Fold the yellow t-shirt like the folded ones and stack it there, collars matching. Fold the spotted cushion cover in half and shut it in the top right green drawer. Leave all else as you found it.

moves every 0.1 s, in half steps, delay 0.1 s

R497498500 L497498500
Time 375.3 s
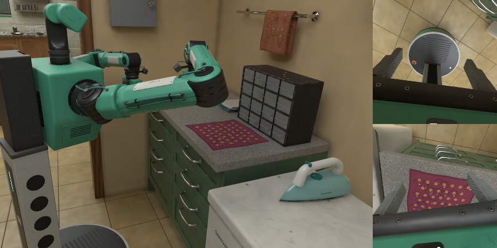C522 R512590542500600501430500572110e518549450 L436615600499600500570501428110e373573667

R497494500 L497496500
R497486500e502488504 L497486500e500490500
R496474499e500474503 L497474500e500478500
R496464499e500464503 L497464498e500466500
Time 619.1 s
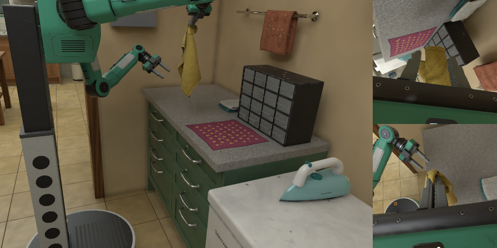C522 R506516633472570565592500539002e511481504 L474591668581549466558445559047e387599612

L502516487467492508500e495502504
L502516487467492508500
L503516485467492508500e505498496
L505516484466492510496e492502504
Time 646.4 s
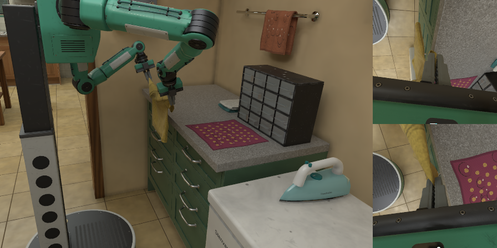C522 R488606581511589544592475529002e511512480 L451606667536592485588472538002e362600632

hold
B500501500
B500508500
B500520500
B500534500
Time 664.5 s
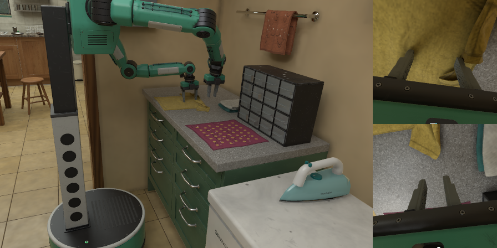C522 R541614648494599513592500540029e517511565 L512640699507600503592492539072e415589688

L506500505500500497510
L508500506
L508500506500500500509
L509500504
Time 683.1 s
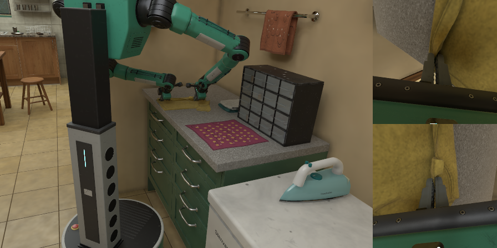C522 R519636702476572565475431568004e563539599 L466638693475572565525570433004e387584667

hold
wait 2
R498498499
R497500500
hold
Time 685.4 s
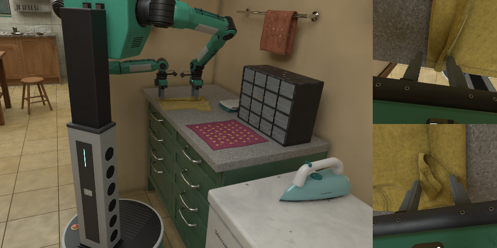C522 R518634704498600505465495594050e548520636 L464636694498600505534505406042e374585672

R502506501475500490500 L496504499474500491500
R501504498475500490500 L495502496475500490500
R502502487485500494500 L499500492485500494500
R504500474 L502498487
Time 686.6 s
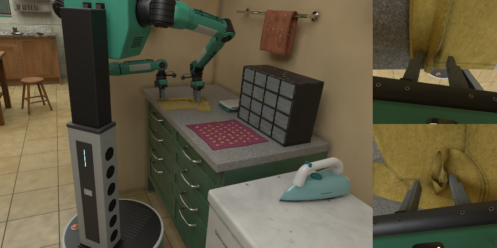C522 R523636692506599484466517593050e548522635 L467637687506598484534483408042e374586669

R506498468 L503498482
R506498468 L505498484
R505498469 L505498484
R505498469e515506479 L505500484
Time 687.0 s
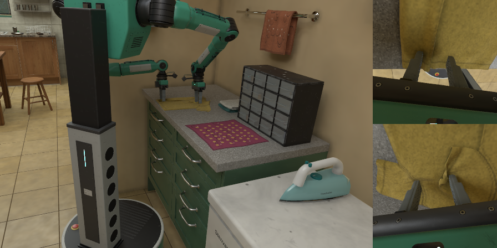C522 R525636686506599484466517592050e552521631 L468637684506599484534483408042e375587667

R505498469e517514473 L505500484
R505494469500500500493e517508473 L505494484500500500497
R510478470504500501500e524488468 L505478476504500501500
R508458471508500503492e531476458 L505464469509500501496
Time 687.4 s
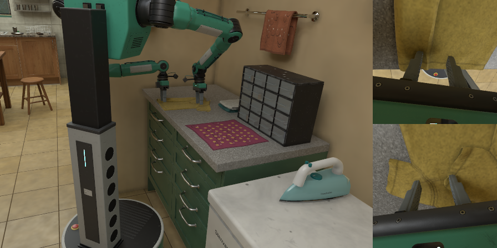C522 R526636679506599484466517592044e556521625 L470637680506599484534483408039e376588666

R507450470509500504500 L506456465510500503500
R506452475510500503500 L506458465509500504500
R503470485506500502500 L502472477
R499488494 L499490494502500501500
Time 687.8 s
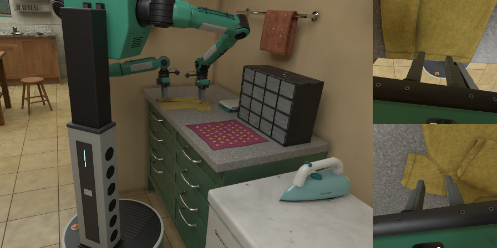C522 R528627673504600491465509593036e563515614 L472628673504599491534490407035e378588664

R496498499500500500500
hold
hold
hold
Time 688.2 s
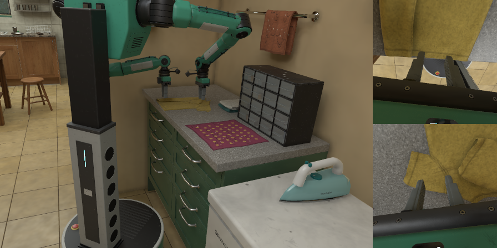C522 R528626673503600492465508593036e564514613 L472627673503600491534491407035e379588664

hold
R498498499 L497498498
L497498498
R498498499
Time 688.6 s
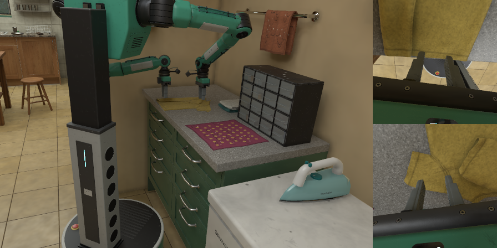C522 R529626673503600492465508593036e564514613 L472627673503600491534491407035e379588664

hold
hold
hold
R500500493 L500500490503500500500
R502502484502500501500 L504502481504500501500
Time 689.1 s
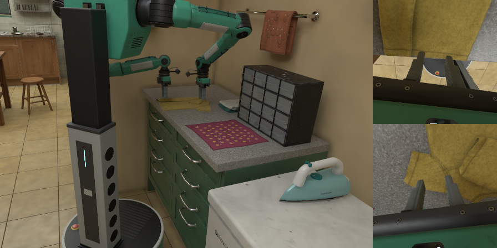C522 R529626673503600492465508593036e564514613 L472627673503600491534491407035e379588664

R504504474503500502500 L508504469504500501500
R506506468506500502500 L511506461506500502500
R508510466506500502500 L513508458506500502500
R508512469506500502500 L512510459505500504500
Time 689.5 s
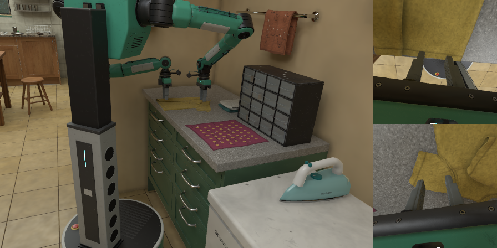C522 R530627668502600495465506594036e566515608 L474628667502600495534495406035e381589662

R507518473506500502500 L507516463505500504500
R505522476506500502500 L508520466504500501500
R503528482 L506528472504500501500
R501530488e498532489 L503534480
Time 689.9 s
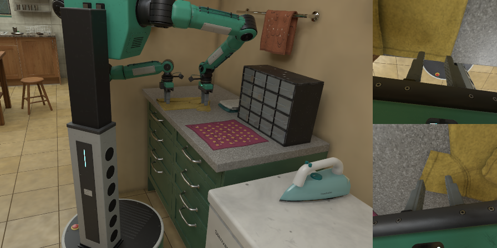C522 R532632662500600499465501594036e568516601 L476632659500600499535499406035e384590657

R499526494e497532490 L498530489
R500518497e497520498 L498522496
R497508500e498508503 L498512499
Re498502506
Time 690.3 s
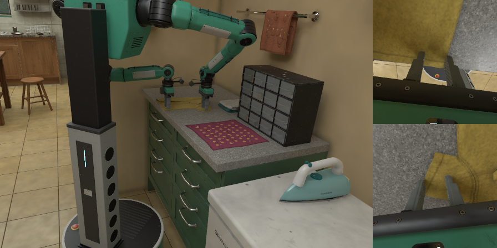C522 R533637661500600500465500594036e568521600 L477639656500600500534500406035e384591655

hold
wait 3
L497498500
R497498500
hold
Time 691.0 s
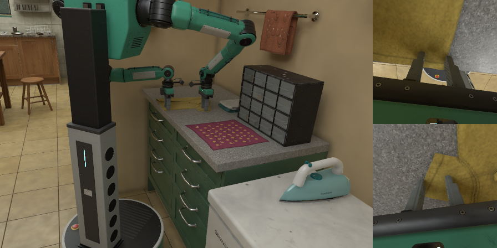C522 R533638661500600500465500594036e568522600 L477639656500600500534500406035e384591655

hold
R496496499
hold
R498498499
R498502499 L497502500
R497504498 L497504500
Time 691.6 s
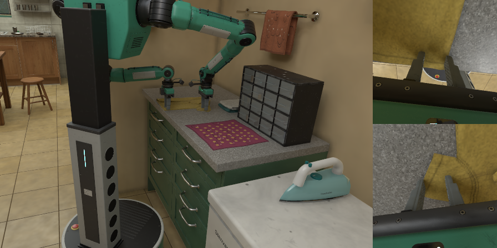C522 R533638661500600500465500594036e568522600 L477639656500600500534500406035e384591655

R496504499 L497506498
R498502499 L497506498500500500497
R498502499502500501497 L496504499
R498504499502500501496 L497506498
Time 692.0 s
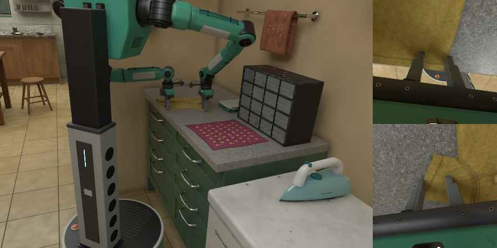C522 R533639661500600500465501594036e567522601 L477640656500600500534500406032e384591655

R497504498500500500490
R497504498 L496504499500500500500
R497504498500500500509
hold
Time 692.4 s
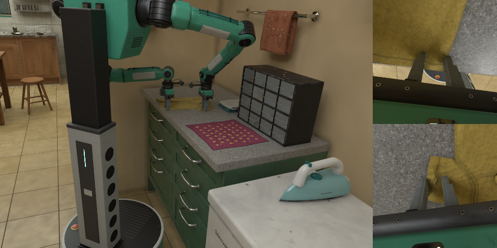C522 R533640661500600500465500594025e567523601 L477640656500600501534501406032e384591655

hold
hold
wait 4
R498502499500500500495 L497504500500500500496
R497504500 L496504502
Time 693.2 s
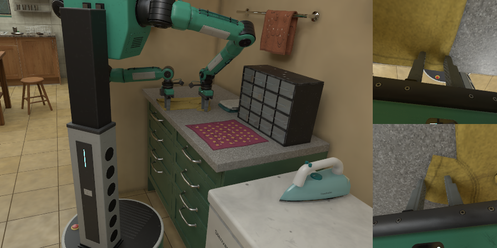C522 R533640661500600500465500594034e567523601 L477640656500600501534501406032e384591655

R496504502500500500495 L496504502500500500495
R496502502 L495504504
R496502502500500500495 L495506504499500502495
R495504504 L494504505
